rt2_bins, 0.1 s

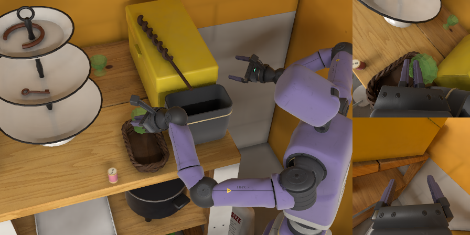R 427 -352 54, 98 -5 -19, 6 -84 53, 68. L 570 111 129, 82 -10 -57, 0 -99 17, 8. Camera 3 955 1200, 31 -62 -72, -89 -46 1

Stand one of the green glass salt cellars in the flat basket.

0 128 128 128 128 128 128 0 128 128 121 128 128 128 255
